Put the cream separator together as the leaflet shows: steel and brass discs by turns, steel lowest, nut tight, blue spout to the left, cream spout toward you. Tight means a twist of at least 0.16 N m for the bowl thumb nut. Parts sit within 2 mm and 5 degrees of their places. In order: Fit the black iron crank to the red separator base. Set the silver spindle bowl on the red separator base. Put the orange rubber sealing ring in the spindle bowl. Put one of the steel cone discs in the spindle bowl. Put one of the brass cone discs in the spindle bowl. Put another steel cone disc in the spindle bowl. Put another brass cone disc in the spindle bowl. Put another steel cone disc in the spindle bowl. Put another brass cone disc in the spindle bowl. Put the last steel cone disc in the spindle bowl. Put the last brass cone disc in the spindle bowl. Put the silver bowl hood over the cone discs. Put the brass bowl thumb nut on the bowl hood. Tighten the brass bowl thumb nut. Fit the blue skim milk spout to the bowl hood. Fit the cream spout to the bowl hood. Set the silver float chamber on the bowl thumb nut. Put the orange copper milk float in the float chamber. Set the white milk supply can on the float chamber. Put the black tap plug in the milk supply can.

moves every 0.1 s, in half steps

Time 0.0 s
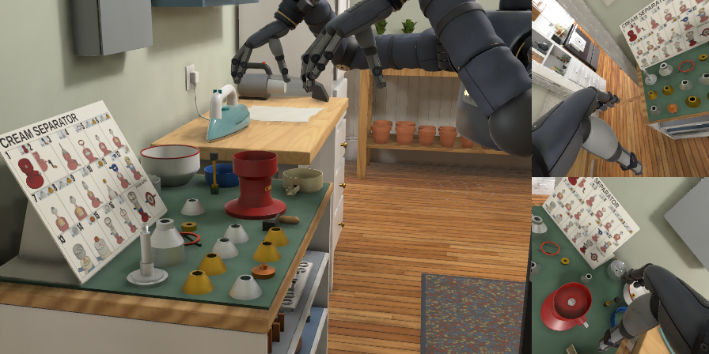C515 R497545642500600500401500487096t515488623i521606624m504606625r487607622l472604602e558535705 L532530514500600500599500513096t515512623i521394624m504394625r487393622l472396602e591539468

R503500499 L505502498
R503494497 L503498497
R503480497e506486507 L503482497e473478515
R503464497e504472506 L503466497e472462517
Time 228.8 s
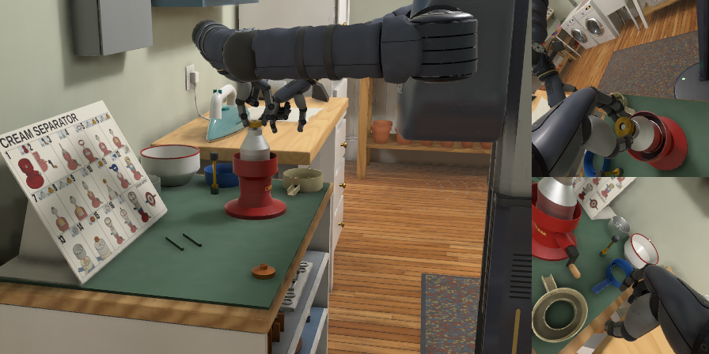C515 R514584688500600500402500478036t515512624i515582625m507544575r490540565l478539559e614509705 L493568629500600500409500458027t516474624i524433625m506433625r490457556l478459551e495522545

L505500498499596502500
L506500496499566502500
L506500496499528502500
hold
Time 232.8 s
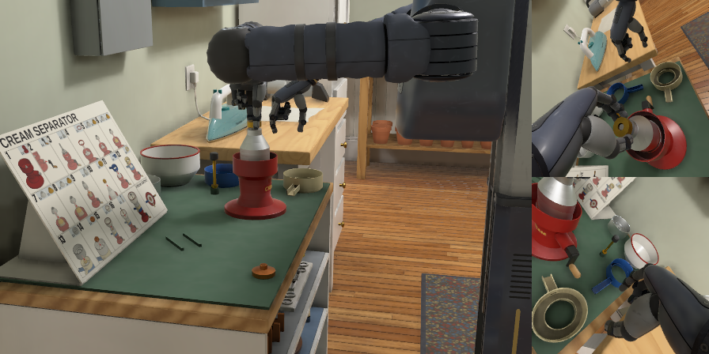C515 R514584688500600500402500478036t515512624i515582625m507544575r490540565l478539559e614509705 L493568629500600499503499400027t516474624i524433625m506432625r490460559l479460554e490520525

L500500500500584500500r500499497l500499498
L502500501500588500500
L502500501501590498500
L504502500501596498500e517502577
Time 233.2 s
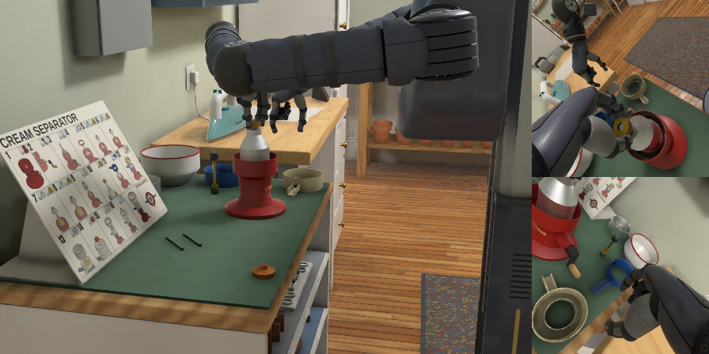C515 R514584688500600500402500478036t515512624i515582625m507544575r490540565l478539559e614509705 L493568629500600499442499419027t515474624i524433625m506432625r490459557l479459552e492526532

L504502500501602498500r499499499l500499499e524470599
L504500500500604500500
L504500500500602500500
L507500498498588499500t499493498i500503499m500503499r500499500
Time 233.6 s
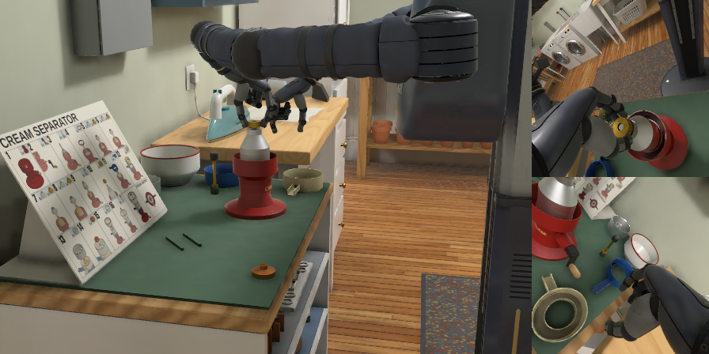C515 R514584688500600500402500478036t515512624i515582625m507544575r490540565l478539559e614509705 L493568629500600500404500472027t515474624i524433625m506432625r490459556l478458551e499522552

L507500498498548499500t500498500i500501500m500501500r501500500
L506500496497500501500t500501500i500499500m500499500e509492514
L504500495499448502500t500502500i500497500m500497500r500501500e468502449
L501500496499412502500t499503500i500496500m500496500
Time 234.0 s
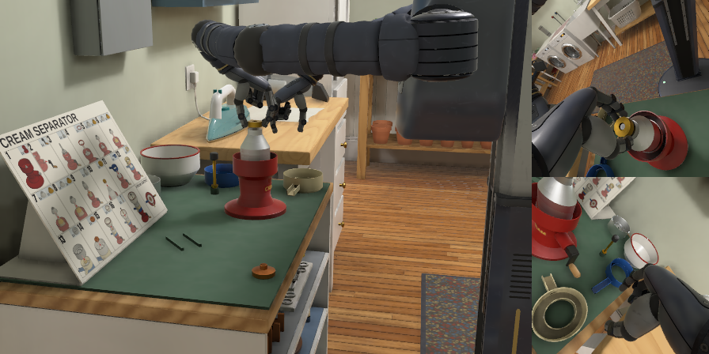C515 R514584688500600500402500478036t515512624i515582625m507544575r490540565l478539559e614509705 L493568629499600500405499468032t515477625i524431625m506430625r490459556l478458551e500520554

L501502496500396500500e454506390
L503502497500394500500m500499500
L505498498502398501500t500501500i500499500r500500503l501502502
Re483512504 L504498500502404501500r500501503l501503503e485458432
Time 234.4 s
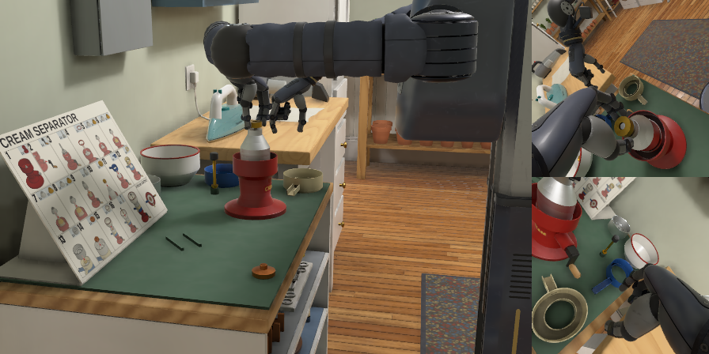C515 R514584688500600500402500478036t515512624i515582625m507544575r490540565l478539559e614509705 L493568629499600499453499412036t515479625i524428625m506428625r490459558l479459552e492519532

L504500500503414499500r500501507l500501504
L503500499503422499500l500501503e501434481
L502500501500428500500
L502500501500430500500r500500502l500500502e509448505
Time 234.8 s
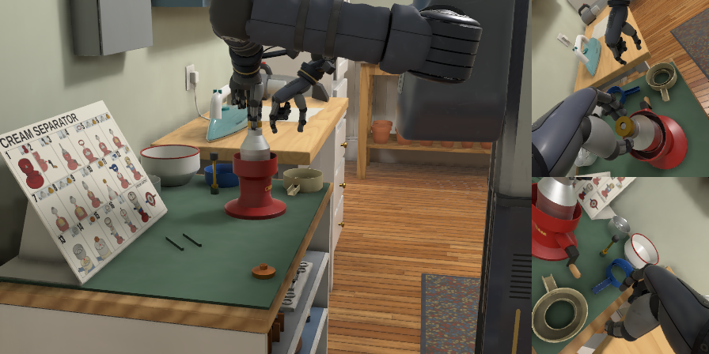C515 R514584688500600500402500478036t515512624i515582625m507544575r490540565l478539559e614509705 L493568629500600499508499400036t515479625i524428625m506428625r490460564l479461556e492503526

L506502500500430500500r500500502l500500502e503492510
L507502498500430500500e496534511
L504502500500422500500l500500502e495552519
L500502500500408500500r500499501
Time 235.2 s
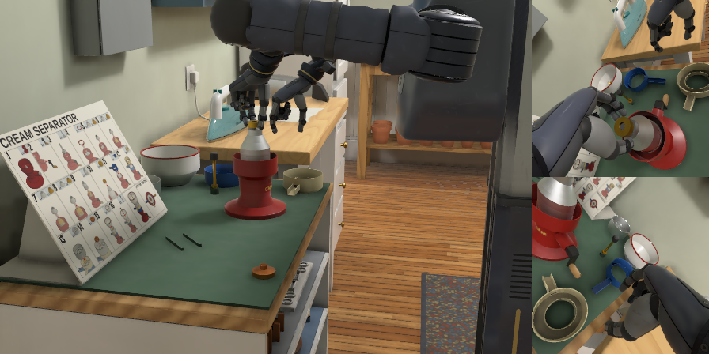C515 R514584687500600500402500478036t515512624i515582625m507544575r490540565l478539559e614509705 L493568628501600500559499420036t515479625i524428625m506428625r490460565l478461558e492505529

L502502501500396500500l500500502e511532566
L504500501499392502500e515558577
L506502500497390501500l501500501
L504504500498390499500
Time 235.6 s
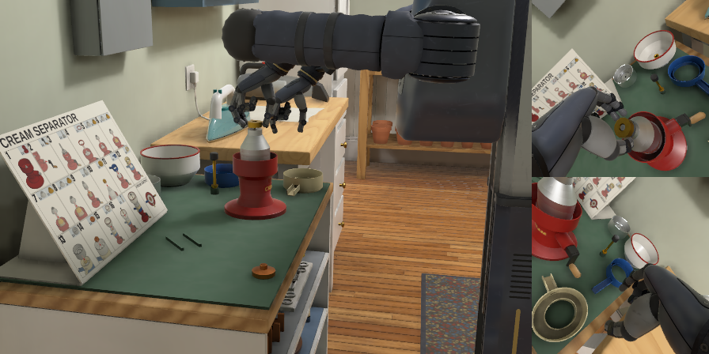C515 R514584688500600500402500478036t515512624i515582625m507544575r490540565l478539559e614509705 L493568629500600501599500486036t515479625i524428625m506428625r490460566l479461560e495513544

L503502499498408499500t500494500i500505500m500505500e534512578
L505504498498446499500
L503502497497498501500i499505500m500505500
L503502497498556499500t501497499i499500499m500500499
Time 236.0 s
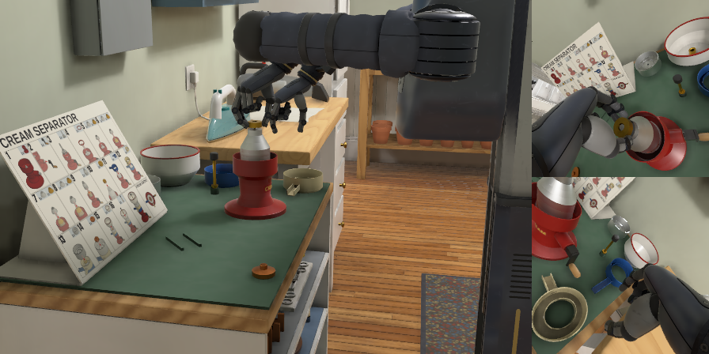C515 R514584688500600500402500478036t515512624i515582625m507544575r490540565l478539559e614509705 L493568629500600500600500510029t515476625i524432626m506431626r490459566l479461560e499514554

L501502496500596500500t501494498i499502499m500502498r500500498l500500498e463512419
L501502496500610500500t500489497i500504499m500504498r500500497
L501502496500612500500l501500497
L503502499500614500500t498490498m500505499r500500497
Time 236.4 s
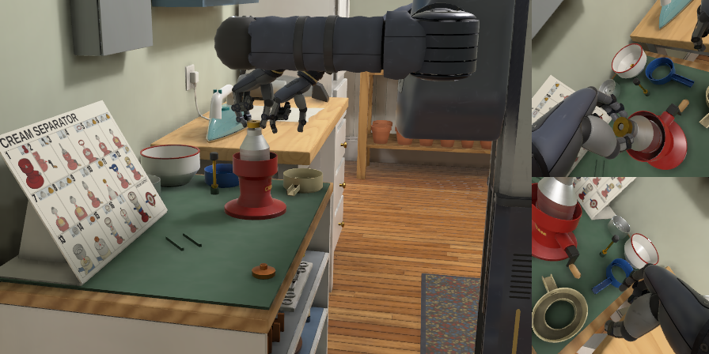C515 R514584688500600500402500478036t515512624i515582625m507544575r490540565l478539559e614508705 L493568629500600499576499435027t517474624i524433625m506431625r490460564l479461557e493516537

L503502499501608498500t497491498i499504499r500500497l501500497
L501500498503596499500
L501500498503586499500r500500497l500500498
L500502500503584499500l500500498
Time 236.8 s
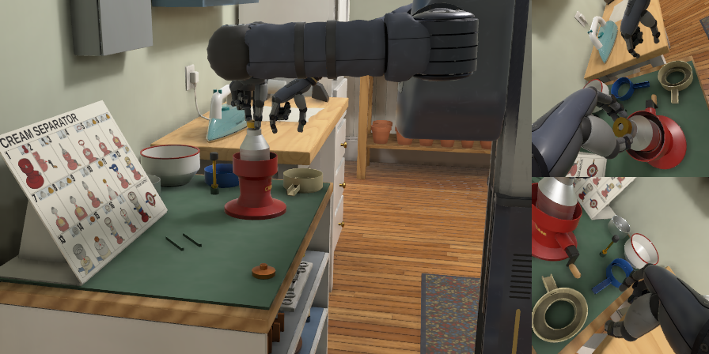C515 R514584688500600500402500478036t515512624i515582625m507544575r490540565l478539559e614508705 L494568629500600499517499401027t516474624i524433625m506431625r491460560l479461554e490519525

L500502500503584499500r499500497l500500498
L500500500503584499500
L502500501500588500500r500499498l500499498
L502502501500592500500
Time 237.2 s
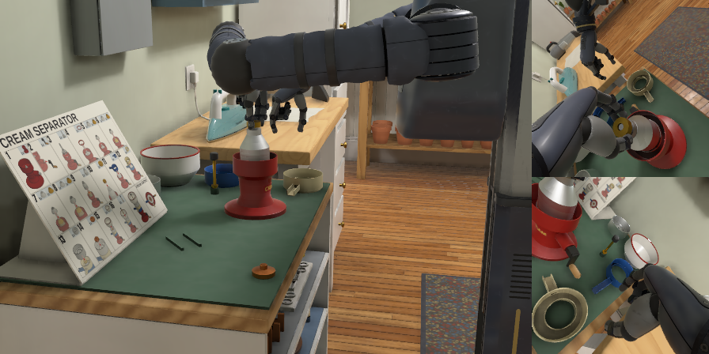C515 R514584687500600500402500478036t515512624i515582625m507544575r490540565l478539559e614508705 L493568628499600499463499407027t516474624i524433625m506431625r490460558l479460552e491525529

L504502501501598498500e519498580
L504502501501602498500t498491498r499499499l500499499e525470602
L502500501500604500500
L504500500500602500500
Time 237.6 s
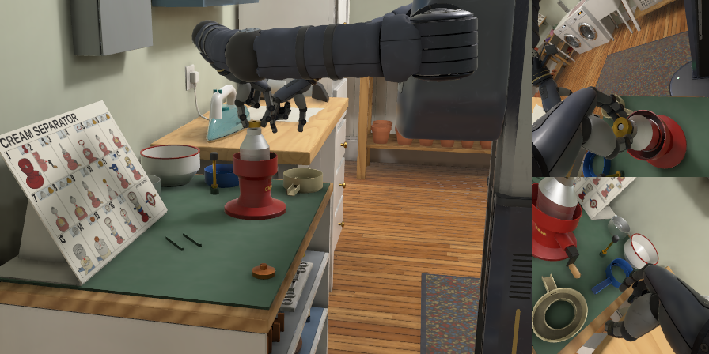C515 R514584688500600500402500478036t515512624i515582625m507544575r490540565l478539559e614508705 L493568629499600500406499465027t516474624i524433625m506431625r490458557l478459551e496522547

L507500498499588497500t497491498r500499499l500499500
L507500498499550497500
L508500497500518500500
hold
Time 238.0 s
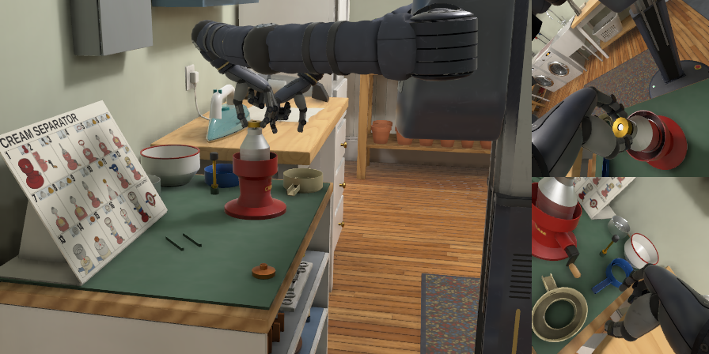C515 R514584688500600500402500478036t515512624i515582625m507544575r490540565l478539559e614508705 L493568629500600500400500496027t514474624i524433625m506431625r490458556l478458551e504521561

Li500503500r500499500
Lt498494499i500501500m500504499
hold
L507500498
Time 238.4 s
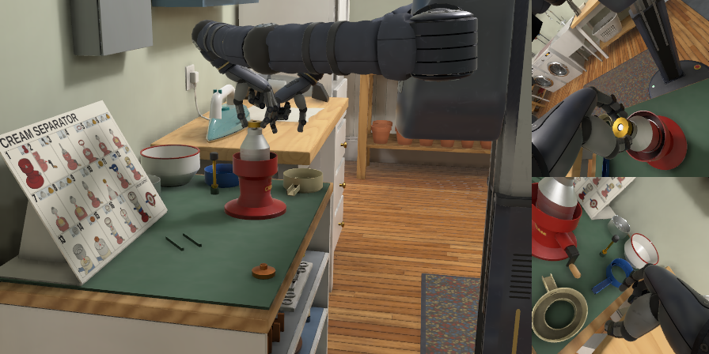C515 R514584688500600500402500478036t515512624i515582625m507544575r490540565l478539559e614508705 L493568629500600500400500496028t514475624i524433625m506431625r490457556l478458551e504520561

L507500498t499492498
Lt499491498i500502500m500505499
L507500498t499490497i500503499
Lm500506498
Lt499491498m500505498
L507500498500496500500t499496499i500501500m500502499
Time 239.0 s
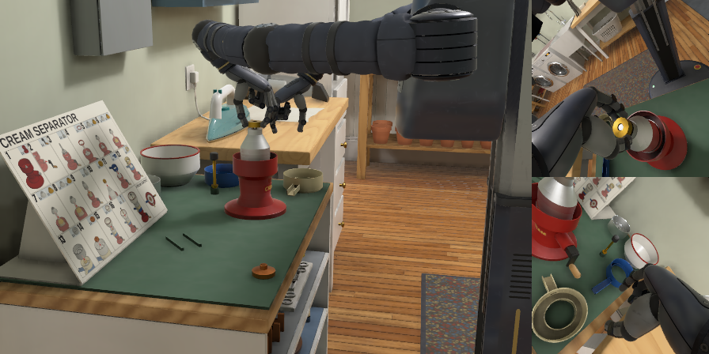C515 R514584688500600500402500478036t515512624i515582625m507544575r490540565l478539559e614508705 L493568629500600500400500496027t514474624i524433625m506431625r490457556l478458551e504520561

L507500498500488500500t500501500i500499500m500499500
L505500498500460500500t500502500i500498500m500498500e476504463
L503500497500424500500t500503500i500496500m500497500
L501500496500402500500t500502500i500496500m500496500e452506391
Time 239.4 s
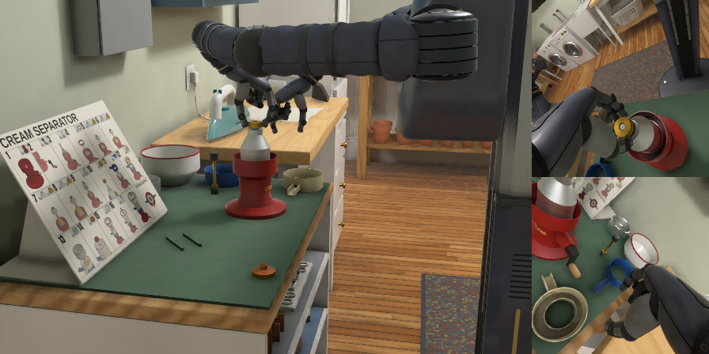C515 R514584688500600500402500478036t515512624i515582625m507544575r490540565l478539559e614509705 L493568629499600499406499466032t515477624i524431625m506429625r490457556l478458551e498521551

L502500494502394501500m500498500
L504500495502396501500t500501500
Re483512504 L504500500503402499500r500501502l500501502e481464426
L504500501503410499500i499499500r500502504
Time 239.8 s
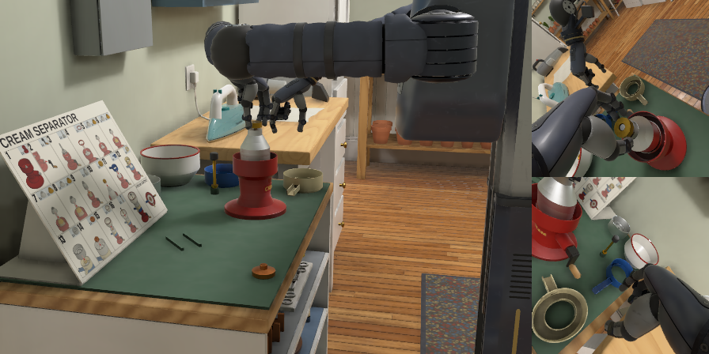C515 R514584687500600500402500478036t515512624i515582625m507544575r490540565l478539559e614509705 L494568629500600499455499411036t514479624i524428625m506427625r490457557l478458551e491517530

L503500499500420500500r500502507l501502506e498436471
L503502499500428500500l500501504
L503500499500430500500t501500500l500500503
L504502500500430500500r500500502l500500502e506470507
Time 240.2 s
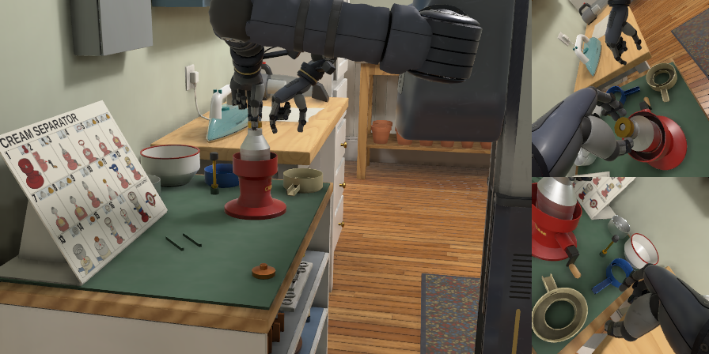C515 R514584688500600500402500478036t515512624i515582625m507544575r490540565l478539559e614509705 L493568629500600499509499400037t514479624i524427625m506427625r490459563l478460556e492501527

L504502500500430500500r500500502e498518510
L504502500500426500500e494550515
L503502499500414500500r500500502l500500501e500542534
L502502501500400500500r500501501e508526557
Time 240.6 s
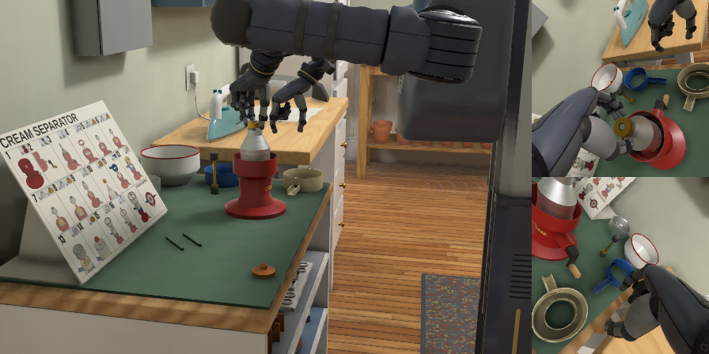C515 R514584688500600500402500478036t515512624i515582625m507544575r490540565l478539559e614509705 L494568629501600500553499415037t515479624i523427625m506427625r490459565l478460558e492506531

L503500503499392502500e515550579
L504502501499390502500e522562588
L504504500498390499500l501501501
L503502497498398499500t500496500i500503500m500504500e537514587
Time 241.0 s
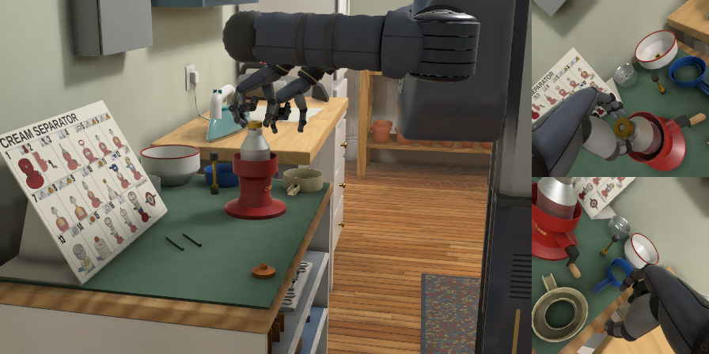C515 R514584688500600500402500478036t515512624i515582625m507544575r490540565l478539559e614509705 L493568629501600501599499488037t515479624i523427625m506427625r490460566l478460559e496515548

L505502498497430501500i500504500
L503502497497474501500t500496500m500505500
L503504497498534499500t500496500i500504500m500504500
L503502497498584499500t499500500i500499500m500501500
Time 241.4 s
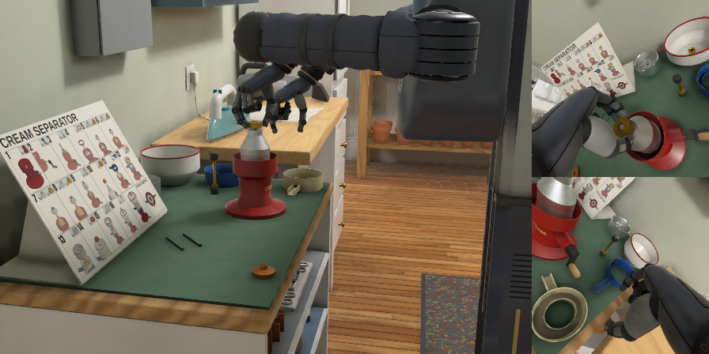C515 R514584688500600500402500478036t515512624i515582625m507544575r490540565l478539559e614509705 L494568629500600500600500508029t516475624i524431625m506431625r490460566l479461559e499514553

L501502496500608500500t500496499i500501500m500502499r500499499l500500499e461516408
L503502497501612498500t500491498i500503499m500504498r500500497l500500497
L503502499501612498500t500489497i499504499l501500497
L504500501502610501500m500504499r500500497e481510420
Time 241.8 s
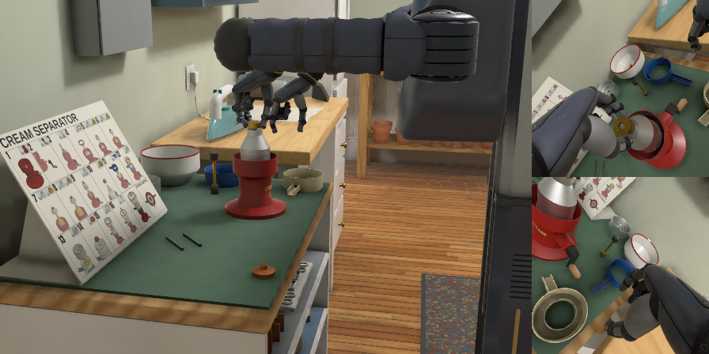C515 R514584687500600500402500478036t515512624i515582625m507544575r490540565l478539559e614509705 L494568629501600499575499434027t516474624i524432625m506432625r490460564l479461557e492517534

L504500500502600501500t500490498i499505499m500505499r500500497l501499498
L503500499503590499500r500500497l500500498
L502500501501584498500t499490498r500500497l500500498
L502500501501582498500r500500497l500500498
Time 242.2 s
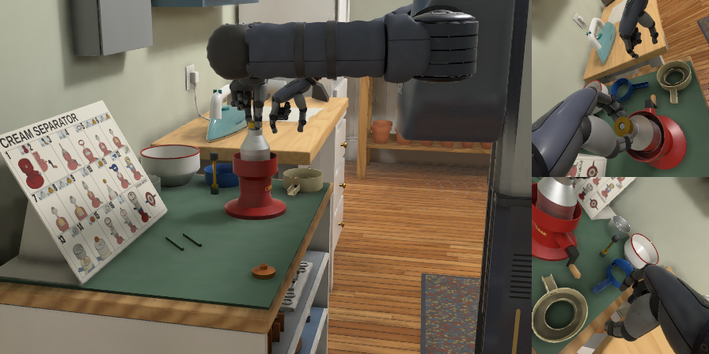C515 R514584688500600500402500478036t515512624i515582625m507544575r490540565l478539559e614509705 L494568629500600499515499401027t516474624i523432625m506432625r490460561l479461555e490519525

L504500501503584499500
L504500501502586501500r500499497l500499498
L504500500500590500500
L504500500500596500500e517512573
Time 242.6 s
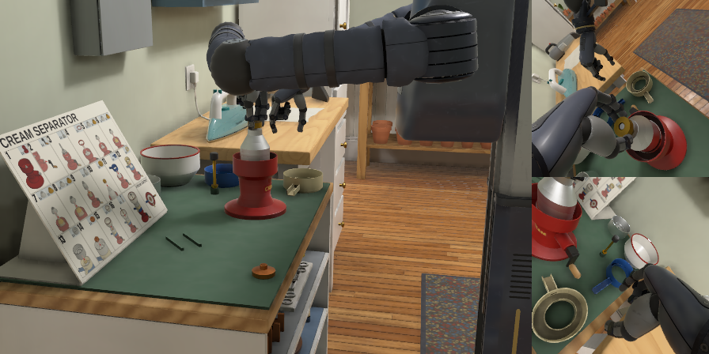C515 R514584687500600500402500478036t515512624i515582625m507544575r490540565l478539559e614509705 L493568629500600499454499411027t516474624i523432625m506432625r490459557l479460552e492526531

L504502500500602500500r499499499l500499499e522478592
L504500500500604500500e534468612
L504500500500602500500
L507500498499598502500t499491498i500503500m500504499r500499499
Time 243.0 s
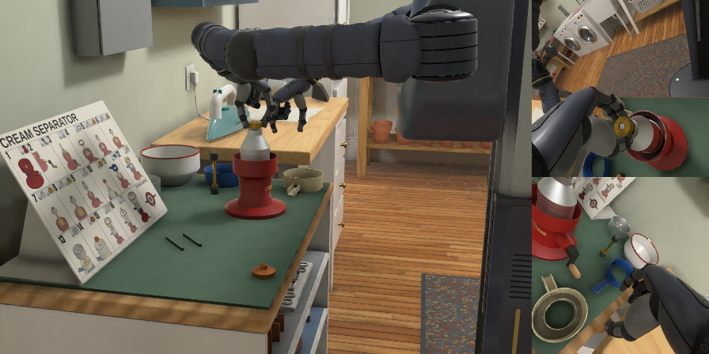C515 R514584688500600500402500478036t515512624i515582625m507544575r490540565l478539559e614509705 L493569629500600500406500466027t516474624i523432625m506432625r490459557l478459551e498522550

L508500497497562501500t499496500i500501500m500502500
L508498497497516501500t500501500i500499500m500499500r500501500
L505500498497464501500t500502500i500498500m500498500r500501501e480502469
Re490516505 L504502495499422502500t499502500i500497500m500496500
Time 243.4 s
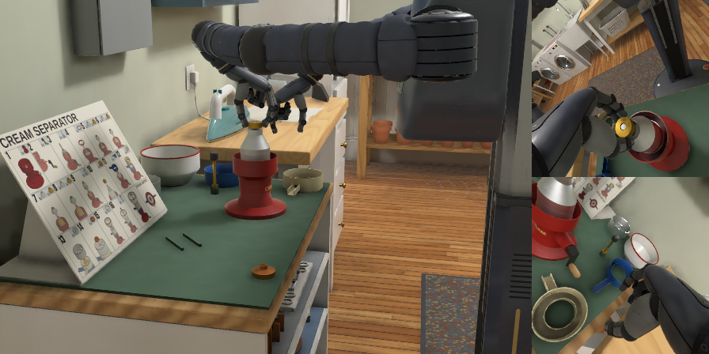C515 R514584688500600500402500478036t515512624i515582625m507544575r490540565l478539559e614510705 L494568629500600500402500481031t516477625i524431625m506431625r490459557l478459551e501521556

L502500494499400502500i500497500e452508391
L502498494499392502500i500499500
L503504497500396500500
L504500500500404500500t500501500r500500502l500501501e482464431
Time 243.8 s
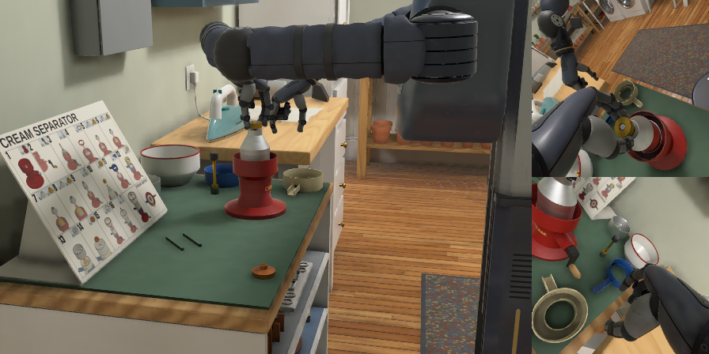C515 R514584687500600500402500478036t515512624i515582625m507544575r490540565l478539559e614509705 L493568629500600499441499419034t516478625i524429625m506428626r490459557l478459551e492520534

L504500500500410500500m500499500r500500504
L503500499502420501500l500501501e498436471
L503502497502428501500i500499500r500500503l500500502
L503500499500430500500r500500502
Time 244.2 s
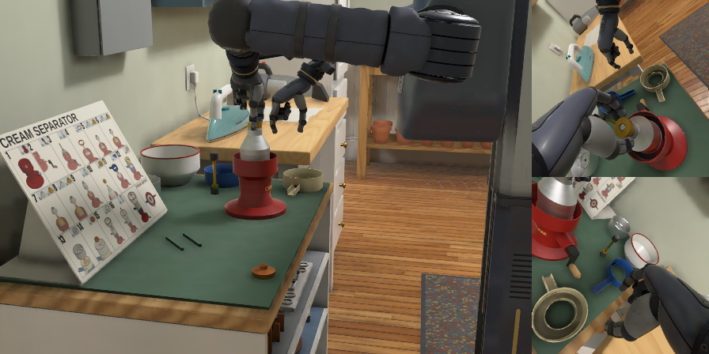C515 R514584688500600500402500478036t515512624i515582625m507544575r490540565l478539559e614509705 L493568629500600499497499400036t515479625i524429625m506427626r490459561l478460553e491505526

L504500500500430500500r500500502l501501505e505476508
L506502500500430500500r500501503e497522507
L504504500500426500500r500501503l501501504e494554517
L503502499500412500500r500500502
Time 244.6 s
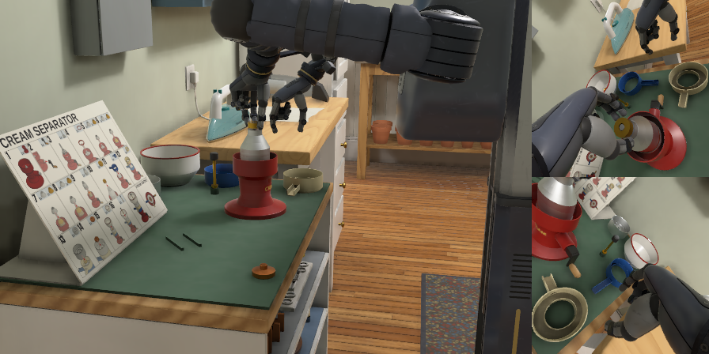C515 R514584688500600500402500478036t515512624i515582625m507544575r490540565l478539559e614509705 L494568629500600500548499412036t515479625i524428625m506427626r490460564l479461558e492505529

L502502501500398500500r500500502l500500502e509528559
L503500503499392502500e514554574
L504502501498390499500r500500501e522562583
L505502498498390499500
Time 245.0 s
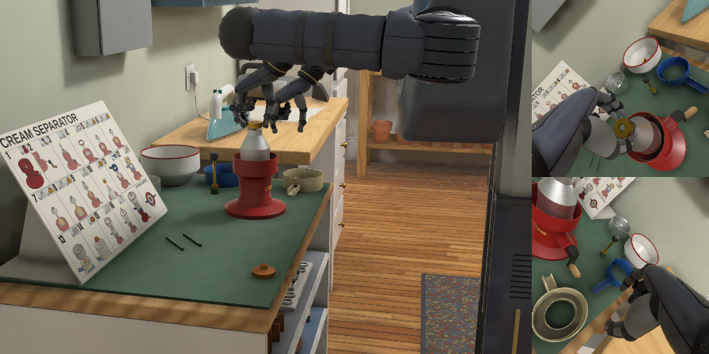C515 R514584688500600500402500478036t515512624i515582625m507544575r490540565l478539559e614510705 L493568629501600501592500461036t515479625i524428625m506427626r490460566l479461559e495513543

L503504497497400501500t500494500i500505500m500506500e537512587
L505504498497434501500
L505504498498480499500m500506500
L503504497498540499500t500497499i500499500m500501499
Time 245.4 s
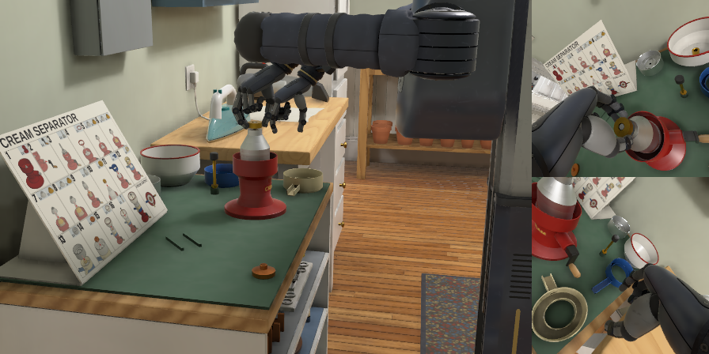C515 R514584688500600500402500478036t515512624i515582625m507544575r490540565l478539559e613508705 L493568629500600501598500519029t515475625i524432625m506431626r490460566l478461560e500515555

L501502496498588499500t500493498i500501499m500503498r500500498l500500499
L501502496500608500500t500489497i499504499m500505498r500500497l501500497e461518408
L503502499500612500500t500489497m500506498
L503500499501612498500i499505499r500500497l501499497
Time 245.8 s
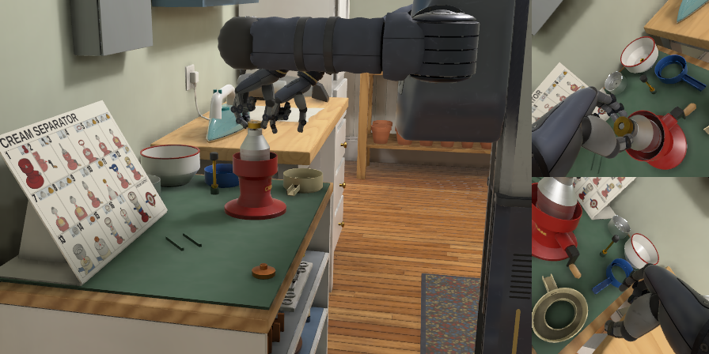C515 R514584687500600500402500478036t515512624i515582625m507544575r490540565l478539559e614509705 L494569629500600499586499448027t516473624i523432625m506431625r490460564l479461557e493516538

L503500499501610498500r500500497l501499497
L502500501503600499500e489510440
L502500501503590499500t499490497r500500497l500500498
L502500501503586499500
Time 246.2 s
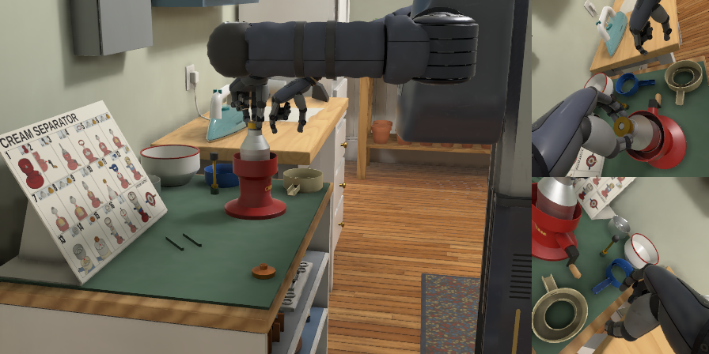C515 R514584687500600500402500478036t515512624i515582625m507544575r490540565l478539559e614510705 L494569629500600499528499404027t516474624i523432625m506432625r490460560l479460554e490518526

L502500501503584499500r500499497l500500498
L502500501503584499500
L502500501500586500500
L504500501500590500500t498489498r499499498l500499499
